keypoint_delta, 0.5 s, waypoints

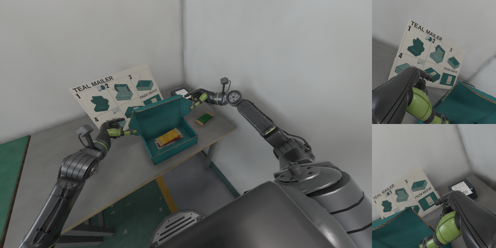R 14 391 520, -90 37 -21, -23 0 97, 61, tips 15 -5 125, 15 98 126, 6 43 75, -10 40 66, -21 39 60. L -249 395 357, 61 38 70, 76 -1 -65, 61, tips 15 5 124, 15 -99 125, 6 -44 74, -10 -40 66, -22 -39 60. Base. Camera 576, 0 74 68, 100 0 0

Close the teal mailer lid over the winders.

R492499493t500500500i501500500m500500500r500500500l500500500 L510500504497499503503499497t500500500i501501500m500500500r500500500l500500500 B500500500
